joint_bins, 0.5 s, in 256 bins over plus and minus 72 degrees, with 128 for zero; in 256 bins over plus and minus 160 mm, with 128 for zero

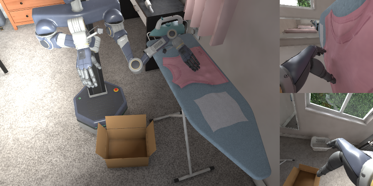R joints -52 100 38 65 -66 -100 22, 574 18 1132, 13 30 -95, 93 -37 1, 96, tips 15 -12 123, 21 106 124, 4 106 125, -13 107 122, -28 104 102. L joints 19 65 65 95 -7 -89 -119, 430 644 909, 25 70 -67, -96 27 -8, 96, tips 15 12 123, 21 -106 124, 4 -106 125, -13 -107 122, -28 -104 102. Torso joints 432. Camera 1286 5 1821, -61 19 -77, 30 95 0

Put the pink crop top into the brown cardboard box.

128 128 128 128 128 128 128 255 128 128 128 128 128 128 128 128 128 128 128 128 128 128 128 127 128 129 129 127 128 127 255 128 128 128 128 128 128 128 128 128 128 128 128 128 128 128 128
